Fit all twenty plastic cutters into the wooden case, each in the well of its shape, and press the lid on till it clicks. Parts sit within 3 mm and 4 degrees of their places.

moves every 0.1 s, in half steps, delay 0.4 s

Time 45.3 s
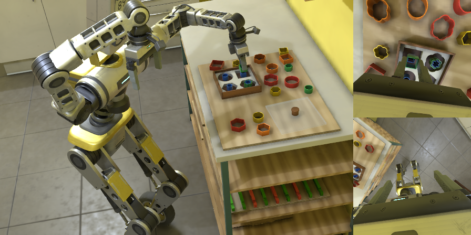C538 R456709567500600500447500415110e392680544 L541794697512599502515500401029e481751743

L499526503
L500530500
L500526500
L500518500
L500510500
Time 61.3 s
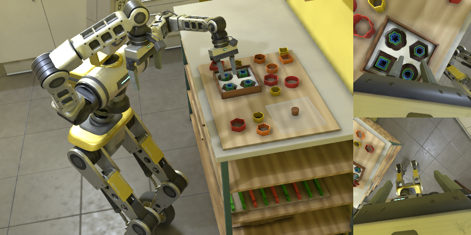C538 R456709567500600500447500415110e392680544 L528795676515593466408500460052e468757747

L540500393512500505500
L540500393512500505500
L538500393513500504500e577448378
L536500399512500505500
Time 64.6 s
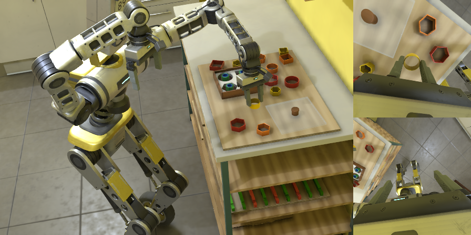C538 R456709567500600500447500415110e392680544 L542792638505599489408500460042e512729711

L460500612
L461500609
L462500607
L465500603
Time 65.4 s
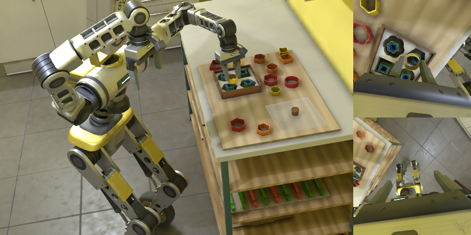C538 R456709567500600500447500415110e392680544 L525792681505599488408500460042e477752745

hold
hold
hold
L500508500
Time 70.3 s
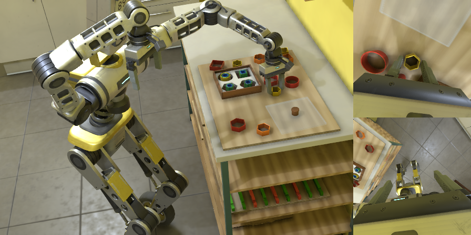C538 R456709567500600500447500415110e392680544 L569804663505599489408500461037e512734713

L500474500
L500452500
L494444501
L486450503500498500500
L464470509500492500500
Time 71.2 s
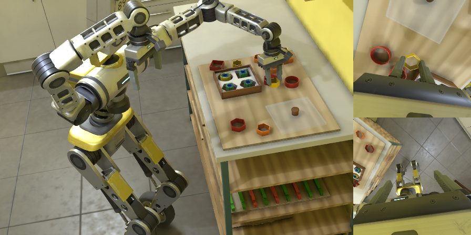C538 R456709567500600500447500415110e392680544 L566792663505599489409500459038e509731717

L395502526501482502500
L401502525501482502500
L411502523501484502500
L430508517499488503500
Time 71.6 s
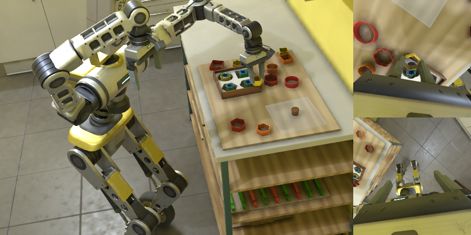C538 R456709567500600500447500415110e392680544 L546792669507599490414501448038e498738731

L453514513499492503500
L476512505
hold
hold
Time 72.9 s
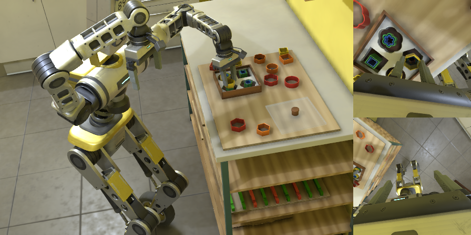C538 R456709567500600500447500415110e392680544 L524799674509599490422500438038e483749742

hold
L500500500500500500506
hold
hold
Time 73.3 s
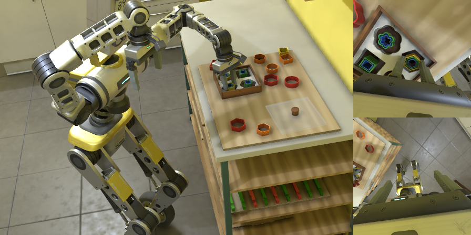C538 R456709567500600500447500415110e392680544 L524801674509599490422501438038e483749742

hold
L500490500
L500470500
L501464502
L502476508500498500500
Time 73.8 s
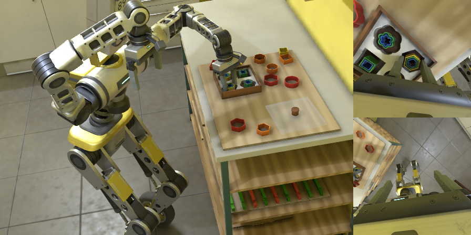C538 R456709567500600500447500415110e392680544 L524801674509599490422501438044e483749742

L506490526501496502500
L513496547501492502500
L521500572500488500507
L527500594500484500500
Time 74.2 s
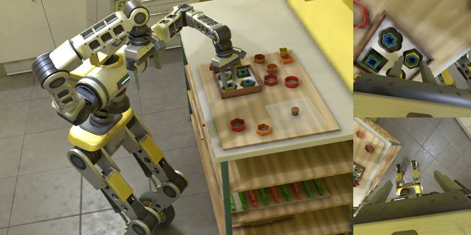C538 R456709567500600500447500415110e392680544 L525796675509599490422501437044e483749742

L528500605501482502500e451534514
L529500606503482501500e460530509
L529502602502482499500e467524505
L527502598502482499500e475516504
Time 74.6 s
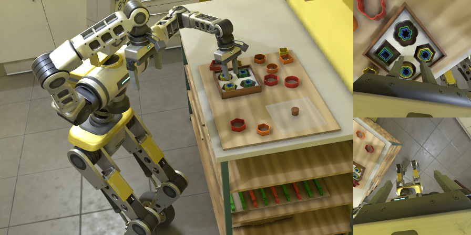C538 R456709567500600500447500415110e392680544 L529795692509599490429500430051e474755745

L523504580502486499500
L517512556503490501500
L510514533501494502500
L505508513
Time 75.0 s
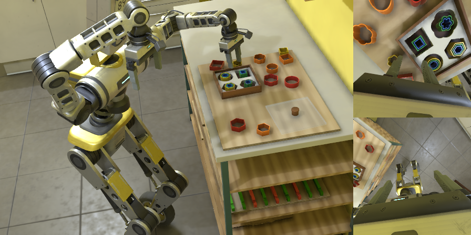C538 R456709567500600500447500415110e392680544 L535795713510599492439500421051e467760747

hold
hold
hold
L500510500
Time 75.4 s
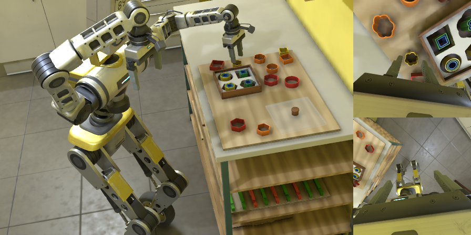C538 R456709567500600500447500415110e392680544 L537797719510599493442500419051e465760747

L502520499
L500526500500502500500
L500524500
L500520500
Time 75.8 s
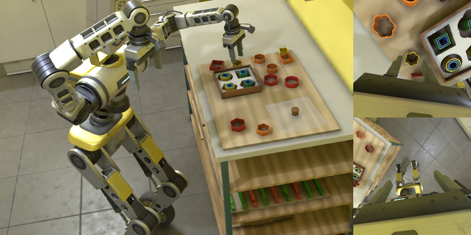C538 R456709567500600500447500415110e392680544 L537799719510599493441500419051e465760747

L502512499
L500506500e499510498
L500502500500500500487e497510499
hold
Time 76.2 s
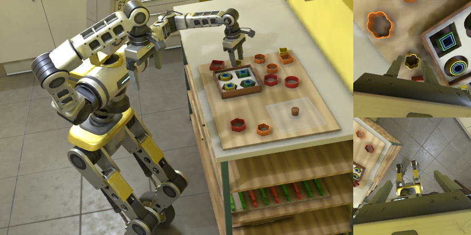C538 R456709567500600500447500415110e392680544 L537803719510599493441500419051e464760747

hold
hold
L500496500
L500474500
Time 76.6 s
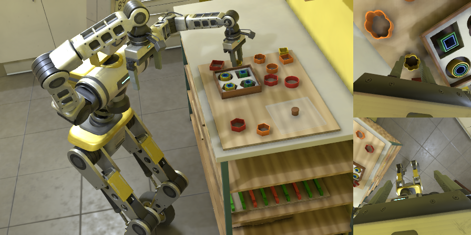C538 R456709567500600500447500415110e392680544 L537804719510599493441500419040e464761747

L499452498
L501444493
L503450483502502499500
L506470454500508500500
L513490424500514500500e540480491
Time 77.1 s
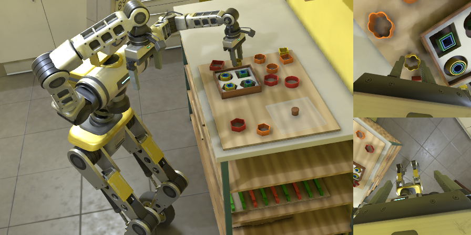C538 R456709567500600500447500415110e392680544 L537799719510599493441500419040e465760747

L518500394500520500500e557470485
L518500376500522500500e572456475
L517502375500522500500
L517502386500520500500
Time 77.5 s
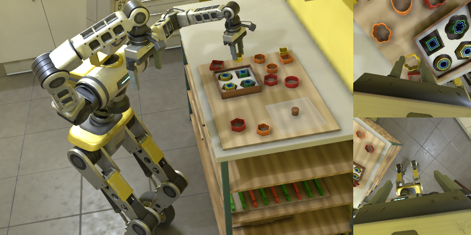C538 R456709567500600500447500415110e392680544 L538792710510599493436500423040e471756746

L512508413498516501500
L509512442497510499500
L503510471
hold
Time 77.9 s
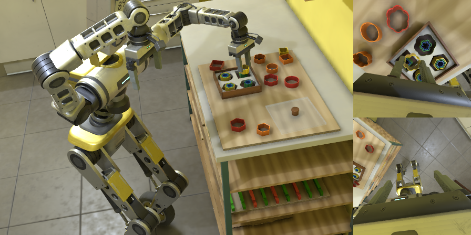C538 R456709567500600500447500415110e392680544 L542792685508599492425501434040e487746740

L500500500500502500500
hold
hold
L503506501497498499500
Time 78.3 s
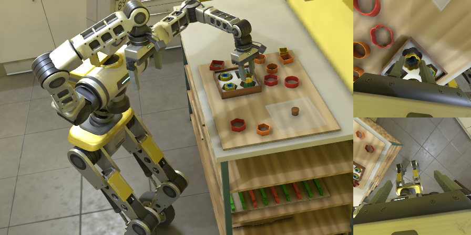C538 R456709567500600500447500415110e392680544 L543794677508599491422501437040e492742736

L504512500496498497500
L503518501
L500520500
L498522501
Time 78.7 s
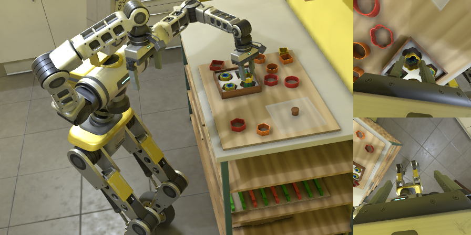C538 R456709567500600500447500415110e392680544 L544794677509599490422500437040e492742736

L500524500
L500518500
L500510500
L500504500
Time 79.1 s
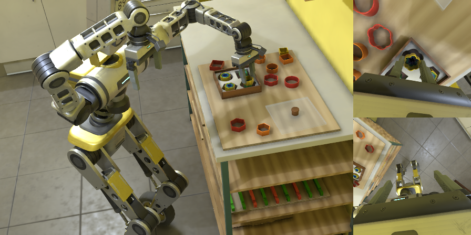C538 R456709567500600500447500415110e392680544 L544799677509599489422500437040e491743737

L500502500
hold
hold
L500500500500500500506
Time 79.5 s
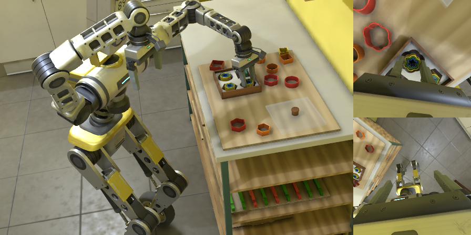C538 R456709567500600500447500415110e392680544 L544801677509599489422501437040e491743737

hold
hold
hold
L500490500
L500470500
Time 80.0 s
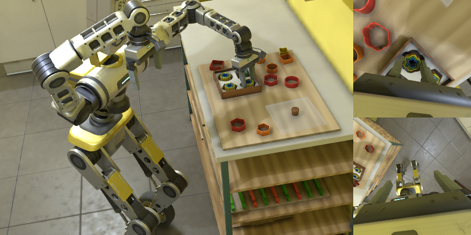C538 R456709567500600500447500415110e392680544 L544801677509599489422501437046e491743737

L501464502
L505476506500498500500
L518490522497490499500
L535496543494480496500
L552500563492472493496
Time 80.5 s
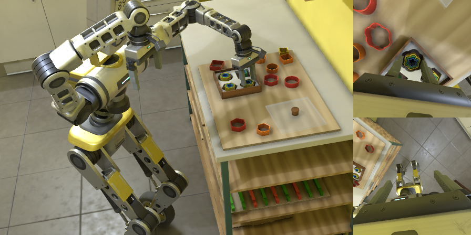C538 R456709567500600500447500415110e392680544 L544796677509599489422501437046e491743737

L566500581493466490500
L573498591492462488500
L575498595492460488500
L575498592494458488500
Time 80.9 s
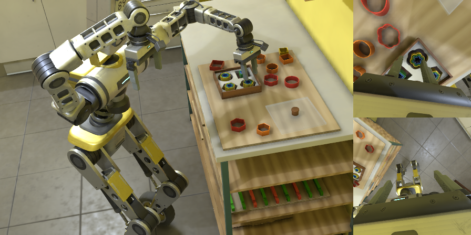C538 R456709567500600500447500415110e392680544 L551795685513598487431500428046e488745739

L575500592495458487500
L576498594495458485500
L576498594496460484500
L574498588497460486500
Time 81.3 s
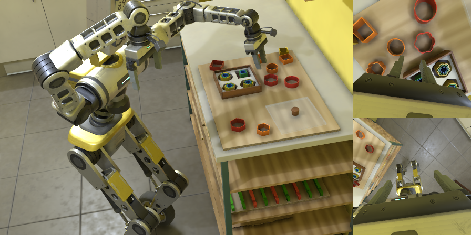C538 R456709567500600500447500415110e392680544 L566795705525596487455500411042e486746740

L571498583498462487500
L559508569501470488500
L542524548502478490500
L525528528502486495500
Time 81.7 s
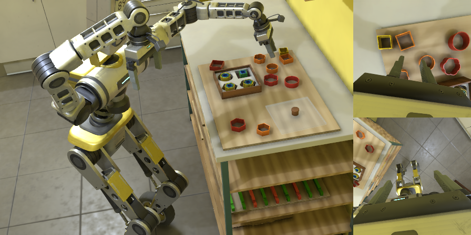C538 R456709567500600500447500415110e392680544 L582794725537592493484500401042e490744738

L512514510
L503504501
hold
L500500500
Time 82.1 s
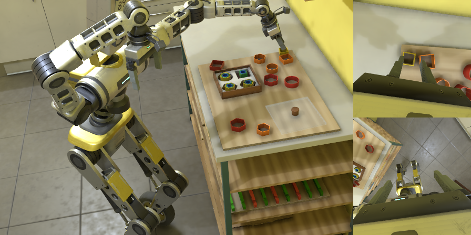C538 R456709567500600500447500415110e392680544 L591798736543590500500500400042e495742733

L500506500
L501518497
L501524497
L500518500
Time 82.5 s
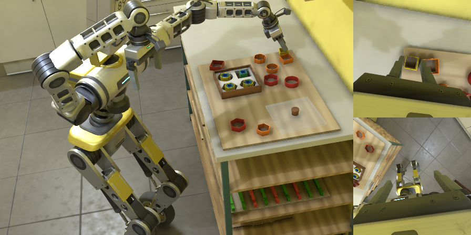C538 R456709567500600500447500415110e392680544 L592799737544590501502500400042e496742733

L500510500
hold
L500502500499500498493
L500500500
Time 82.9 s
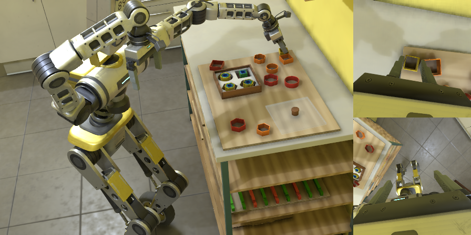C538 R456709567500600500447500415110e392680544 L592803737544590501502501400042e496743733

hold
hold
L500486500500500500497
L500462500
